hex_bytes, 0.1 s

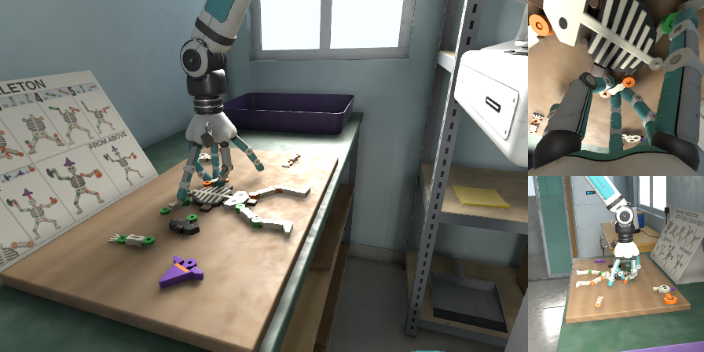R -118 287 666, 0 100 0, -66 0 75, 17, tips 0 -18 147, 102 -33 138, 9 13 147, -9 13 147, -101 -33 138. Base. Camera 325, -1 39 92, 100 4 0

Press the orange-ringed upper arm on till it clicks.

800800800800800800DBC80080F800800800800800800800800800800800800800800800800
